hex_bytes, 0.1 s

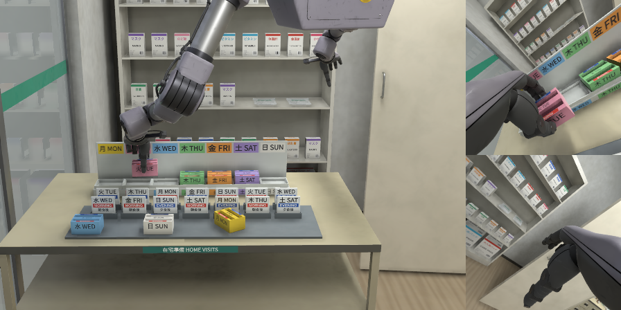R 402 393 2376, 28 89 37, 10 -41 91, 96, tips 15 -12 123, 26 105 124, 5 106 125, -16 106 122, -40 102 103. L -281 568 1731, -2 98 19, 11 19 -97, 50, tips 15 -14 124, 23 -79 126, 5 -79 125, -12 -43 55, -28 -40 51. Base. Camera 700, 0 30 95, 100 0 0

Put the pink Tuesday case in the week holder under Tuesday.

800800800800800800000800800800800800800800800800800800800800800800800800800800800800A077F28098098008008008008008008008008008008008008848BC7BE
